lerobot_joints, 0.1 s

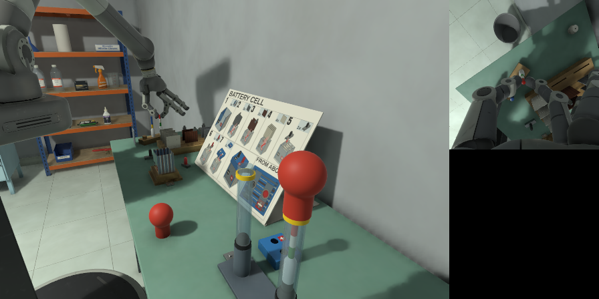R joints -46 43 -43 109 38 40 29, 622 101 121, 20 -1 -98, 41 -91 9, 4, tips 0 -16 176, 30 123 159, 0 11 178, -30 122 159. Torso joints 781. Base. Camera -170 -787 400, 77 52 -37, 56 -83 1
{"j1.pos": -45.5, "j2.pos": 43.1, "j3.pos": -43.3, "j4.pos": 108.8, "j5.pos": 37.6, "j6.pos": 40.1, "j7.pos": 28.8, "grip.pos": 3, "thumb_x.pos": 0.0, "thumb_y.pos": -16.1, "thumb_z.pos": 175.8, "index_x.pos": 30.3, "index_y.pos": 122.7, "index_z.pos": 158.6, "middle_x.pos": 0.0, "middle_y.pos": 11.2, "middle_z.pos": 177.9, "ring_x.pos": -30.3, "ring_y.pos": 122.2, "ring_z.pos": 159.3, "t1.pos": 780.8, "forward.pos": 0.0, "left.pos": 0.0, "turn_left.pos": 0.0}

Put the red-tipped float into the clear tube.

{"j1.pos": -45.6, "j2.pos": 43.0, "j3.pos": -43.3, "j4.pos": 108.8, "j5.pos": 37.5, "j6.pos": 40.2, "j7.pos": 28.9, "grip.pos": 0, "thumb_x.pos": 0.0, "thumb_y.pos": -8.4, "thumb_z.pos": 172.9, "index_x.pos": 30.3, "index_y.pos": 114.7, "index_z.pos": 164.6, "middle_x.pos": 0.0, "middle_y.pos": 1.0, "middle_z.pos": 173.3, "ring_x.pos": -30.3, "ring_y.pos": 114.2, "ring_z.pos": 165.3, "t1.pos": 780.8, "forward.pos": 0.1, "left.pos": 0.0, "turn_left.pos": 0.0}
